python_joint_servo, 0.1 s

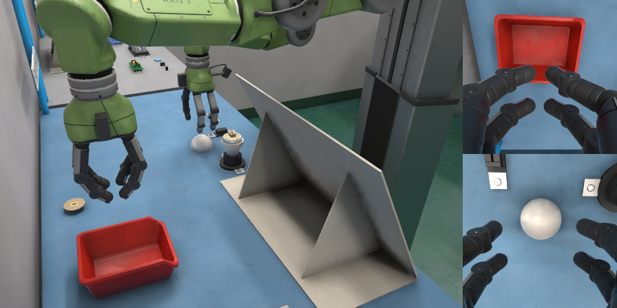R joints -26 -4 27 81 132 131 49, 436 -23 87, 0 0 -100, -34 94 0, 68, tips 18 -42 147, 18 42 147, -18 42 147, -18 -42 147. L joints 23 23 50 23 41 -120 34, 582 414 186, 0 0 -100, -96 -28 0, 8, tips 18 12 147, 18 -12 147, -18 -12 147, -18 12 146. Torso joints 840. Base. Camera 458 905 515, -10 -86 -50, -99 11 0
right.servo_j([-0.457, -0.067, 0.477, 1.410, 2.310, 2.285, 0.853])
right.gripper.move(0.068)
right.move_thumb(0.018, -0.042, 0.147)
right.move_index(0.018, 0.042, 0.147)
right.move_middle(-0.018, 0.042, 0.147)
right.move_ring(-0.018, -0.042, 0.147)
left.servo_j([0.407, 0.409, 0.877, 0.404, 0.710, -2.087, 0.585])
left.gripper.move(0.008)
left.move_thumb(0.018, 0.012, 0.147)
left.move_index(0.018, -0.012, 0.147)
left.move_middle(-0.018, -0.012, 0.147)
left.move_ring(-0.018, 0.012, 0.146)
torso.move(0.840)
base.move(0.000, 0.000, 0.000)

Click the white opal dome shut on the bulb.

right.servo_j([-0.460, -0.047, 0.418, 1.392, 2.369, 2.191, 0.915])
right.gripper.move(0.047)
right.move_thumb(0.018, -0.035, 0.146)
right.move_index(0.018, 0.032, 0.146)
right.move_middle(-0.018, 0.032, 0.146)
right.move_ring(-0.018, -0.032, 0.146)
left.move_index(0.018, -0.013, 0.147)
left.move_ring(-0.018, 0.013, 0.147)
